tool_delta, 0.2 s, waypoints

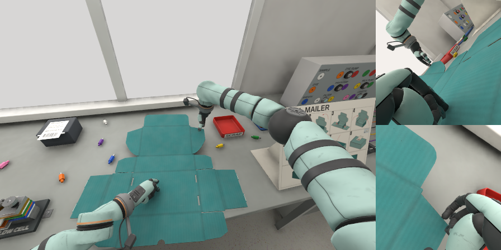R 70 452 497, -12 87 -48, 22 50 84, 32, tips 13 9 91, 13 70 90, 5 37 63. L -92 508 242, 30 86 42, -50 51 -70, 0, tips 17 -37 68, 14 -41 105, 5 -37 63. Base. Head -13 32. Camera 518, 2 64 76, 100 -3 0

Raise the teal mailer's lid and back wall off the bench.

R501483492496500499485t500500500i502488499m500499500 L498503512498499499500t500500500i498492501m500500500 B500499500
